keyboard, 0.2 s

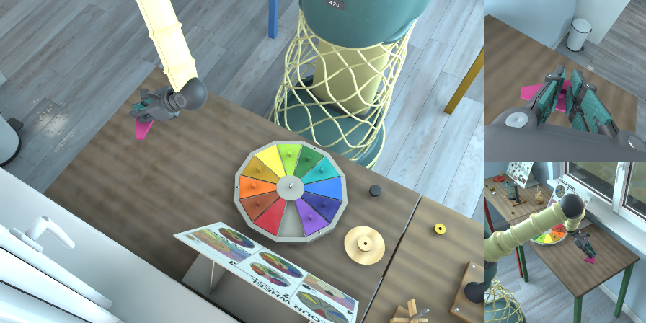R -338 1062 746, -74 64 21, 27 1 96, 13. Camera 1977, -3 88 48, 100 4 0

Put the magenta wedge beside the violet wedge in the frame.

> d19 s14 q8 x13
